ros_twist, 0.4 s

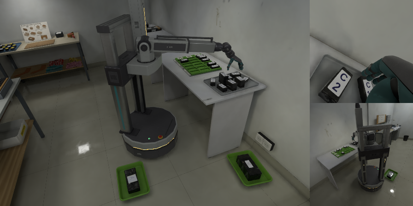R 768 277 834, -1 -4 -100, 91 42 -3, 93, tips 14 -7 122, 21 101 120, 4 102 123, -13 102 120, -28 99 100. Base. Camera 701 -1399 1587, -33 75 -57, 93 35 -8

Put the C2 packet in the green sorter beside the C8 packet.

twist: {linear: {x: 0.048, y: 0.103, z: -0.082}, angular: {x: 0.07, y: -0.01, z: -0.10}}
gripper: {position: 0.093}
thumb: {thumb_x: 0.000, thumb_y: 0.000, thumb_z: 0.000}
index: {index_x: 0.000, index_y: 0.000, index_z: 0.000}
middle: {middle_x: 0.000, middle_y: 0.000, middle_z: 0.000}
ring: {ring_x: 0.000, ring_y: 0.000, ring_z: 0.000}
little: {little_x: 0.000, little_y: 0.000, little_z: 0.000}
cmd_vel: {linear: {x: 0.000, y: 0.000}, angular: {z: 0.000}}
